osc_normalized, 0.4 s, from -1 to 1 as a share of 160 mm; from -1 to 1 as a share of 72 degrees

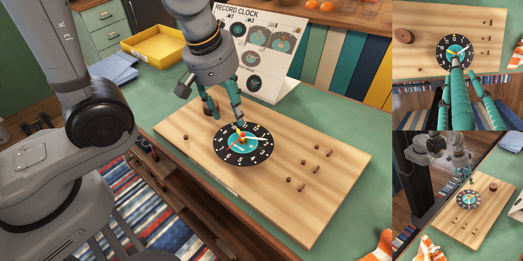R 481 -103 1066, 24 -6 -97, 65 -73 21, 61. Base. Camera 152 -400 1452, 41 58 -70, 72 -68 -14

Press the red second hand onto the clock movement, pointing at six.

[-0.082, 0.023, 0.138, -0.020, -0.067, 0.003, 0.05, 0.000, 0.000, 0.000]
